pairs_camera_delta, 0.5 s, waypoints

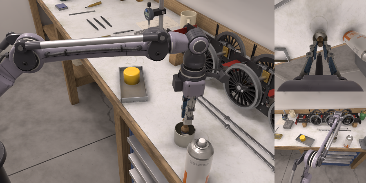R 143 69 806, 1 79 61, 10 61 -79, 18. Camera 654, -2 -79 -61

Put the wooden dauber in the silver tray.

position x=+0 y=-22 z=-17 rotation rx=+0.0 ry=+0.1 rz=-0.1 grip=-8
